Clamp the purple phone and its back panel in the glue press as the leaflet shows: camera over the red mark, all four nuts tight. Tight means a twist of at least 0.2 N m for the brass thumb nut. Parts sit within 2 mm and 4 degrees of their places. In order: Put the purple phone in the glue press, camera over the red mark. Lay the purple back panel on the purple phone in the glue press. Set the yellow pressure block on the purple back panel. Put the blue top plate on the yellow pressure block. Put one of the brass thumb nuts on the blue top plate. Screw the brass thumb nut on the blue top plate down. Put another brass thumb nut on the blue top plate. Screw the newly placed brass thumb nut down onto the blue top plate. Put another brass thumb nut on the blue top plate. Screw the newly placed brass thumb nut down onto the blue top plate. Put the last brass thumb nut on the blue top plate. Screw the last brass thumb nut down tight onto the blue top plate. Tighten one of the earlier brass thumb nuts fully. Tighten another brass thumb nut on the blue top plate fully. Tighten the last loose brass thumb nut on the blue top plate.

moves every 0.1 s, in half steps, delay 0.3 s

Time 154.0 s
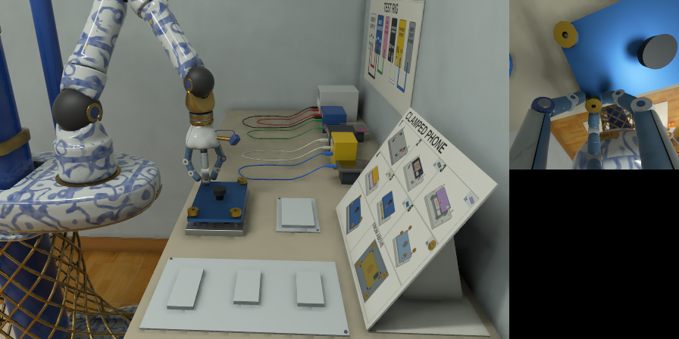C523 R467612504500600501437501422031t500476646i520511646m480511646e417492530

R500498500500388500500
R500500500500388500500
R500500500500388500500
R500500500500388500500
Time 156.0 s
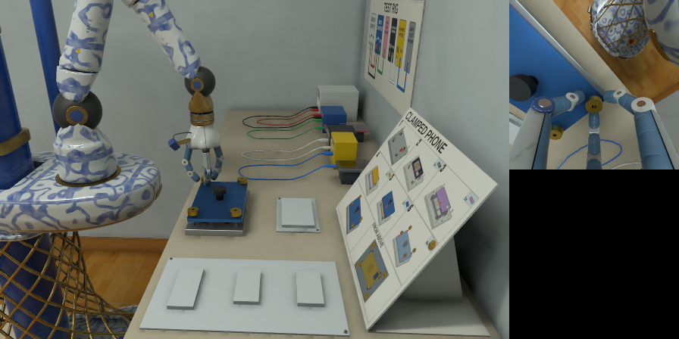C523 R467612504501600501444500583034t500475647i521512647m478513647e417485504

R498498499500438500500t500505498i493496497m507496497
R500500500500488500500t500502499i499499499m501499499
R500500500500546500500t500505499i495497499m506497499
R500500500500594500500t500508498i492496498m509496497
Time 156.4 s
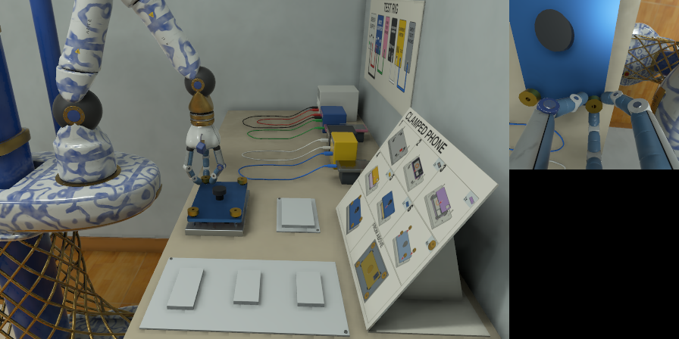C523 R467612504501600501405500530024t500480647i517510646m483510647e417485502

R499500502500614500500i491496496m509494496
R499500502500616500500t500508497i490496495m509493495
R500500500500616500500t500508496i489496494m510492494
R500500500502618501500t500509496i488496495e501502518
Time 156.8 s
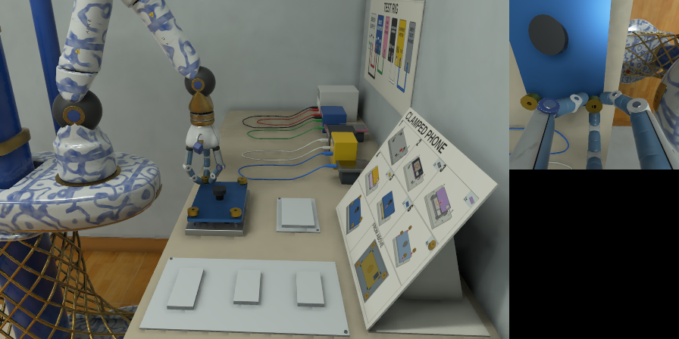C523 R467612504501600501427500568020t500482647i516508646m485510647e417485503

R500500500502618501500
R500500500499616502500
R500500500499616502500
R500500500500616500500
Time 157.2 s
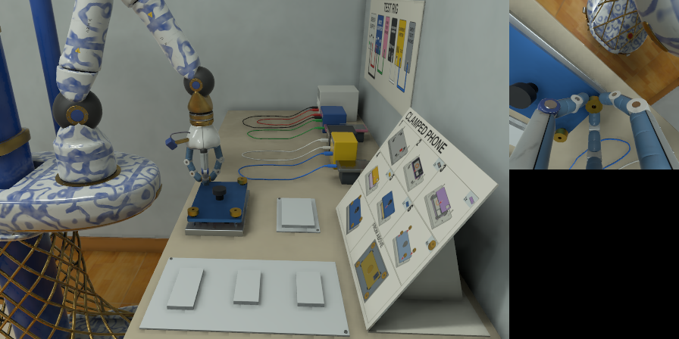C523 R467612504501600501507499600020t500483646i515508646m484510646e417485507

R500500500500618500500
R500500500502618501500
R500500500500618500500i488496494m510491494
R500500497500616500500
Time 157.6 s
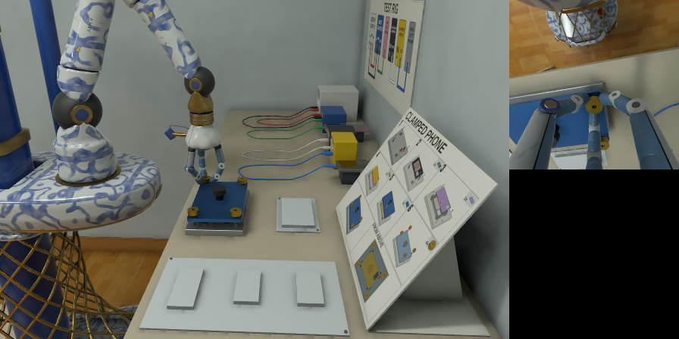C523 R467612504501600500582499557020t500483646i515508646m484510646e417486510

R498500499500616500500e499506524
R498500499500616500500
R498500499500618500500
R498500499501618498500i487497495
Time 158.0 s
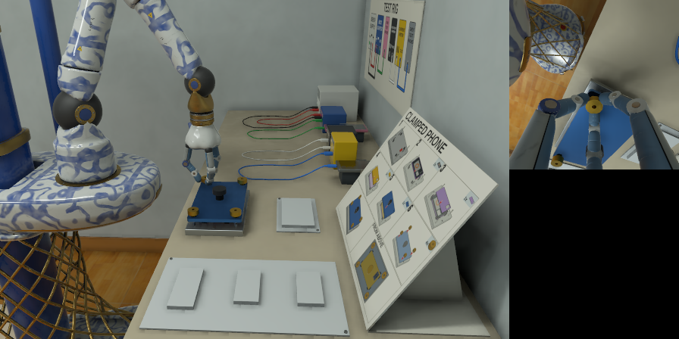C523 R467612504501600501592499461020t500483646i516508646m484510646e417487514

R498500499500616500500e501508536
R498500499500616500500
R498500499500618500500
R497500498500618500500e501518548
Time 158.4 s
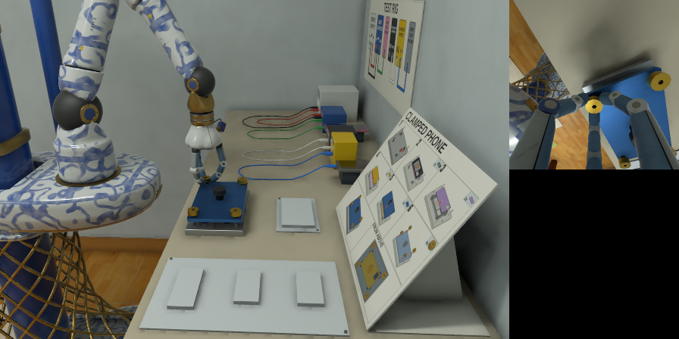C523 R467612504501600501527500404020t500483646i516509646m484509646e417488521

R496500499502618501500
R497500500501612498500t500506497i490498495m508494496
R497500500500590500500t500502499i497499499m503498499
R497500500500564500500t500499500i501500500m500501500
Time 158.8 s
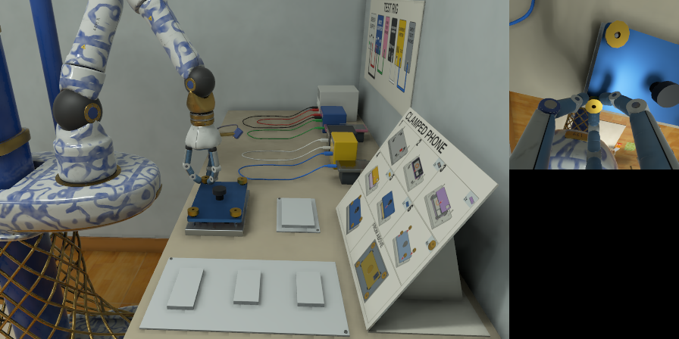C523 R467612504501600501451501413020t500482647i515509646m484509646e417492531

R499500502500534500500t500499500i501501500m499501500e500512523
Rt500498500i501502500m498501500
Rt500498500i501502500m497501500
Rt500496500i503503500m496502500
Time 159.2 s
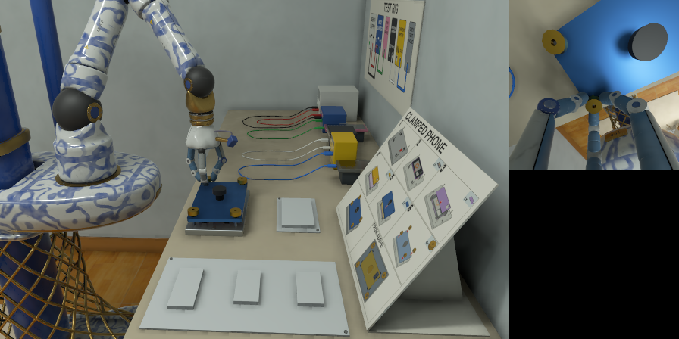C523 R467612504501600501410501457022t500481647i517508646m483510647e417495538

Rt500496500i504503500
Ri503502500
Ri501501500
R498500499500470500500
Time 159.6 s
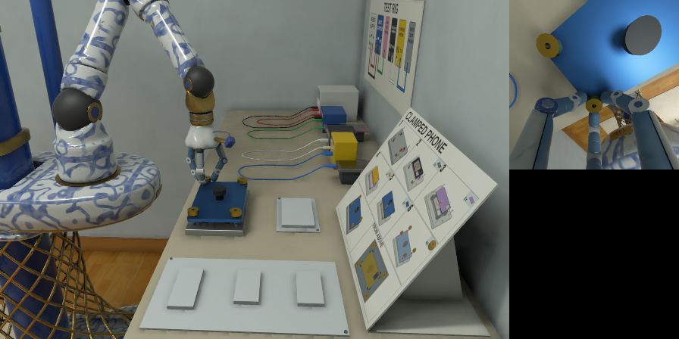C523 R467612504501600500409501458029t500477647i519511647m480511647e417495538

R498500499500424500500
R500498500500396500500
R500498500500388500500
R500500500500388500500
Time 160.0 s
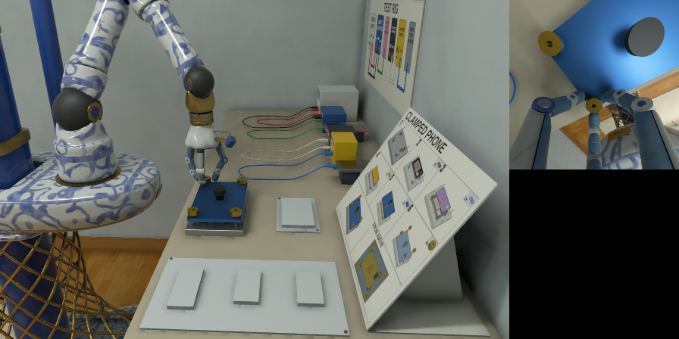C523 R467613504501600501418501443033t500475647i521512647m479512647e417493534

R500500500499388502500
R500498500499388502500e500490467
R501498498500388500500
R500500500500388500500
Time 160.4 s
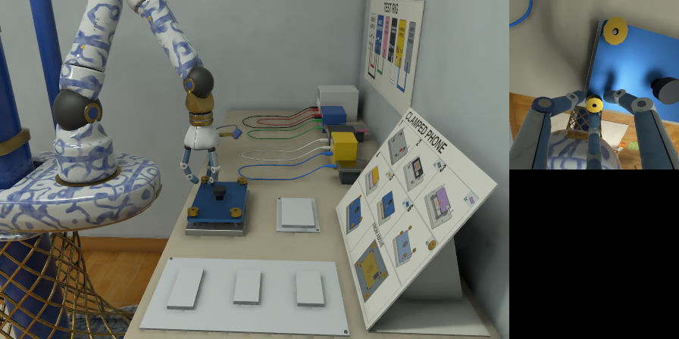C523 R467612504501600501488501401033t500475647i521512647m479512647e417489523

R500500500500388500500
R500500500500390500500
R500500500500390500500
R500500500500388500500
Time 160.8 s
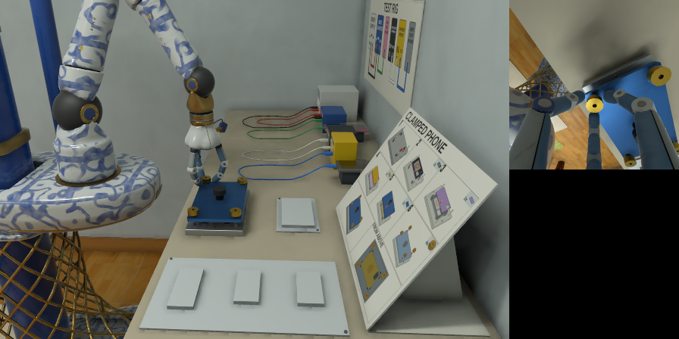C523 R467612504501600500568500427033t500475647i521512647m479512647e417487516

R500500500500388500500e500498487
R500498500500390500500
R500498500500390500500
R501500498500388500500
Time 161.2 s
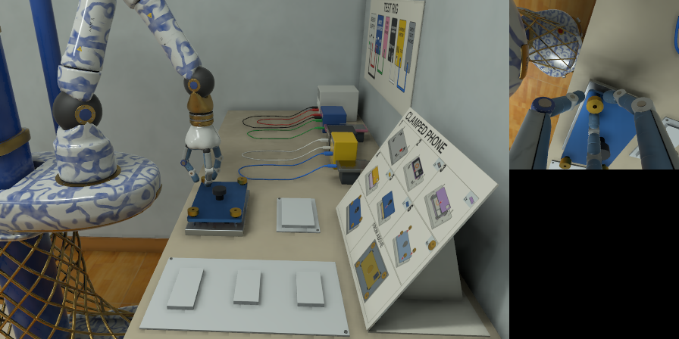C523 R467612504501600501600499504033t500475647i521512647m479512647e417486511

R500500500500388500500
R500500500500388500500
R500500500500388500500
R500500500500388500500
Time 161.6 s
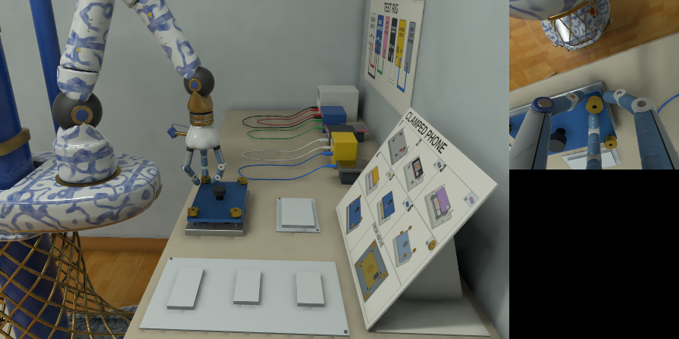C523 R467612504501600501563499578033t500475647i521512647m479512647e417486507

R500500500500388497500
R501498498500388497500e499498494
R500498500500388500500t500501500m501500500
R500500500500388500500t500507500i495497500m505497500
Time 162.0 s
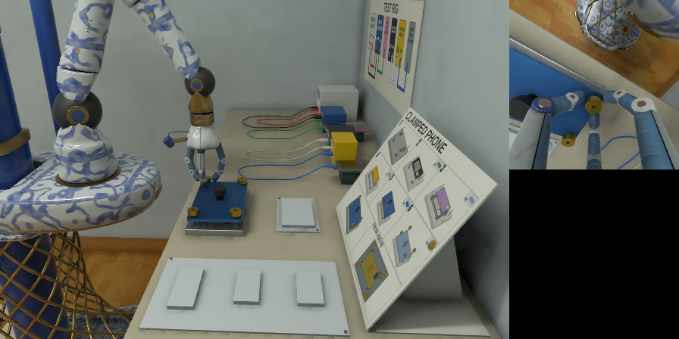C523 R467612504501600501482499598033t500475647i521512647m479512647e417485504

R500500500500388500500t500511500i490494500m510494500
R500500500500418500500t500504498i495497498m505497498
R500500500500466500500t500501500i499499500m501499500
R500500500500524500500t500505498i496497498m504498498
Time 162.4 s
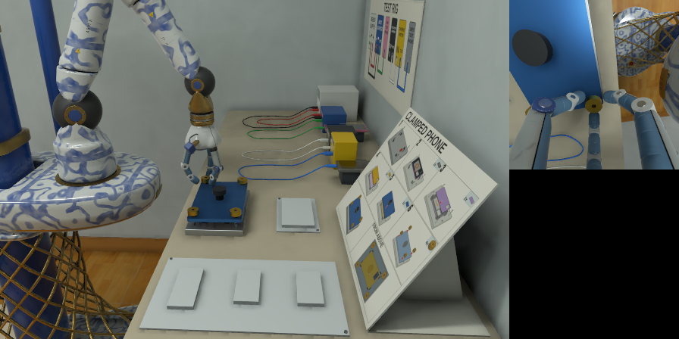C523 R467612504501600501414500551027t500479647i519511647m481511647e417485502

R500500500500578500500t500509497i492494496m509495496
R500500500500608500500t500511496i488493494m512493494
R498500499500616500500m511492494
R497500500500618500500i488494494
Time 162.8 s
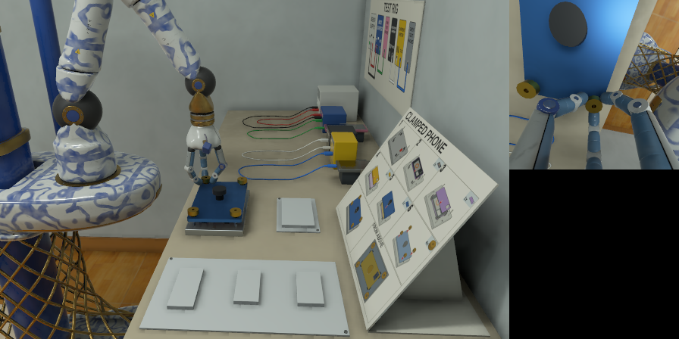C523 R467612504501600501410500544022t500482647i517509647m484510647e417485503

R499500502502618501500
R500500500502618501500e498502519
R500500500499618502500
R500500500499616502500
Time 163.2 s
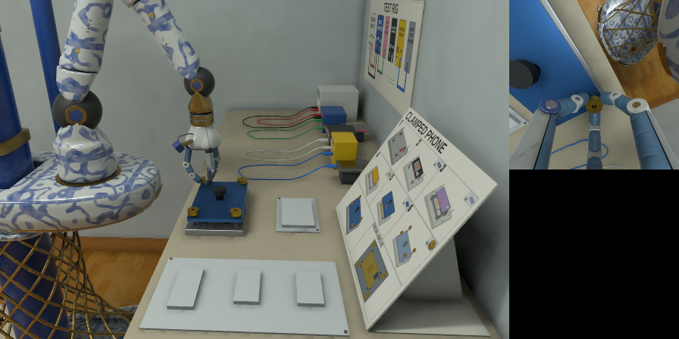C523 R467612504502600501476500597020t500483647i516509646m485510646e417485505

R500500500502616501500
R498500499502618501500
R498500499500616500500m510491495
R500500500500618500500
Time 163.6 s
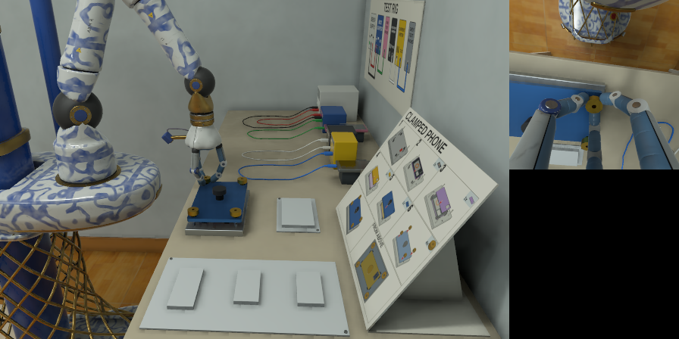C523 R467612504501600500561499579020t500483647i516509646m485510646e417486509

R500500500500618500500
R500500500500616500500e499504524
R498500499500616500500
R498500499500618500500
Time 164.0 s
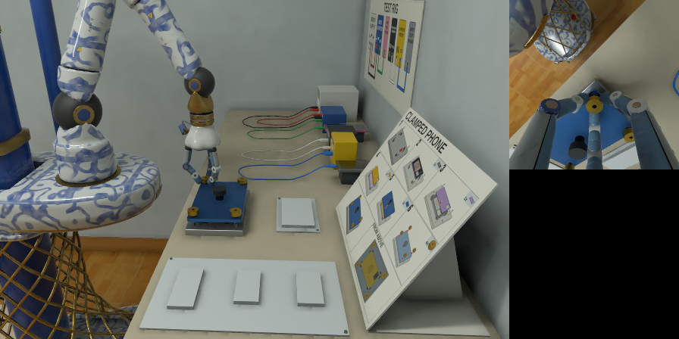C523 R467612504501600501600499501020t500483647i516509646m485510647e417486512

R498500499501618498500
R500500500501616498500m509490494e500508533
R500500500500616500500
R500500500500616500500
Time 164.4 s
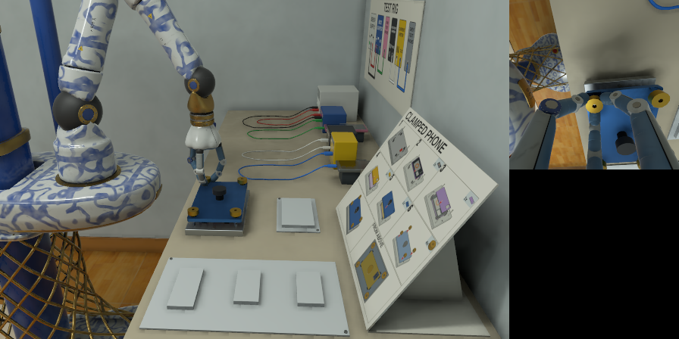C523 R467612504501600501564500423020t500483647i516509646m485510647e417487518

R498500499500616500500
R498500499500618500500
R500500500500616500500i489495495m508492495
R500498500501600498500t500505498i495498498m504496498e500524553
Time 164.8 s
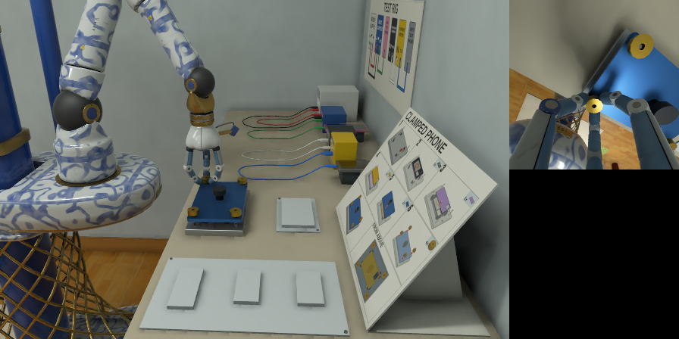C523 R467613504501600501480501402020t500482647i516509646m485509646e417490527

R500498500501574498500t500499500i501500500m501500500
R500500500500544500500i501500500m499500500
R500500500500518500500t500498500i501501500m499500500
Rt500498500i502501500m498500500
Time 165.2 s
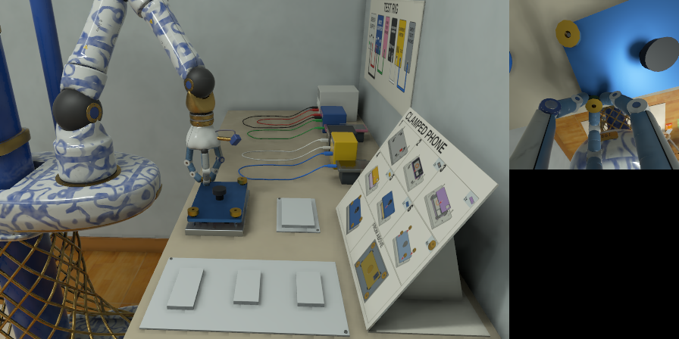C523 R467613504501600501416502446021t500482647i516509647m485510647e417495537

Rt500497500i503502500m497501500
Rt500495499i504502499m494502499
Ri502502499m496502499
Rt500498499i501501500
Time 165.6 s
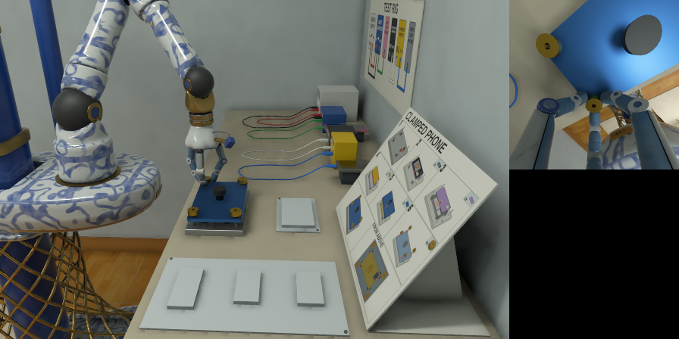C523 R467613504501600501409502458025t500479648i518510647m483511647e417495538

R498500499499494502500
R498500499499456502500
R500500500500414500500
R500498500500394500500
